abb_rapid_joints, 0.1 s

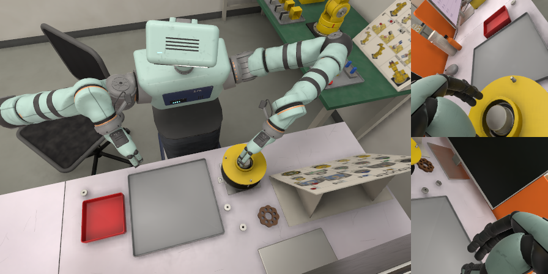R joints 102 98 -34 138 134 -99 82, 420 -201 244, 1 0 -100, 93 37 1, 13, tips 12 26 105, 20 52 105, 6 52 105. L joints -28 127 67 124 135 -53 10, 456 152 168, 0 0 -100, -49 87 0, 73, tips 13 3 104, 20 -82 105, 6 -83 105. Torso joints 82. Base. Camera 732 -69 832, -49 12 -86, 23 97 1
T_ROB_R: MoveAbsJ [102.4,98.3,-33.8,138.0,134.1,-99.1,81.9], vmax, fine, tool0;
T_ROB_R: g_MoveTo 13.3;
T_ROB_R: Set_thumb [12.4,26.2,104.8];
T_ROB_R: Set_index [19.9,52.3,105.3];
T_ROB_R: Set_middle [5.6,51.8,105.1];
T_ROB_L: MoveAbsJ [-28.0,127.0,67.0,123.5,134.8,-53.2,10.1], vmax, fine, tool0;
T_ROB_L: g_MoveTo 72.9;
T_ROB_L: Set_thumb [13.2,3.2,104.3];
T_ROB_L: Set_index [20.4,-82.0,105.1];
T_ROB_L: Set_middle [5.7,-82.6,105.2];
Set_torso [82.2];
Set_base [0.0,0.0,0.0];

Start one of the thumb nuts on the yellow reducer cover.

T_ROB_R: MoveAbsJ [102.3,98.2,-33.8,138.0,134.0,-99.1,81.9], vmax, fine, tool0;
T_ROB_R: g_MoveTo 13.6;
T_ROB_R: Set_thumb [12.4,26.2,104.7];
T_ROB_R: Set_index [19.9,52.5,105.2];
T_ROB_R: Set_middle [5.6,51.7,104.8];
T_ROB_L: MoveAbsJ [-20.9,121.3,66.6,124.3,136.1,-62.2,21.1], vmax, fine, tool0;
T_ROB_L: g_MoveTo 72.6;
T_ROB_L: Set_thumb [13.3,3.2,104.3];
T_ROB_L: Set_index [20.4,-82.2,105.0];
T_ROB_L: Set_middle [5.7,-82.3,105.2];
